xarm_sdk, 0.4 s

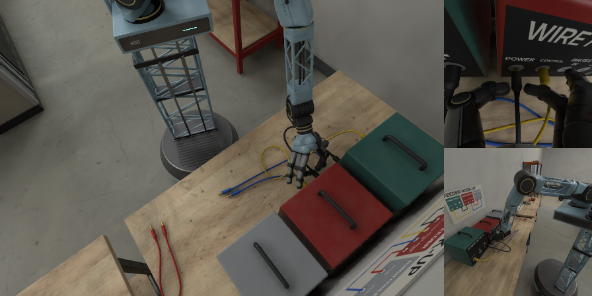R 684 489 937, 70 5 -71, 27 -94 20, 24, tips 0 -26 158, 30 99 174, 0 21 161, -30 99 174. Base. Camera 1019 143 1952, -47 1 -88, 22 97 -11
arm.set_servo_cartesian([684.1, 488.9, 937.2, 164.5, -42.7, 26.6])
arm.set_gripper_position(134)
arm.move_thumb(0.0, -26.5, 158.1)
arm.move_index(30.3, 99.0, 174.4)
arm.move_middle(0.0, 20.8, 161.0)
arm.move_ring(-30.3, 99.5, 173.7)
base.move(0.0, 0.0, 0.0)

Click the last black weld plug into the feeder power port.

arm.set_servo_cartesian([670.1, 483.3, 934.8, 166.5, -41.5, 29.8])
arm.set_gripper_position(120)
arm.move_thumb(0.0, -23.7, 158.3)
arm.move_index(30.3, 123.0, 158.1)
arm.move_middle(0.0, 21.2, 160.1)
arm.move_ring(-30.3, 122.3, 158.4)
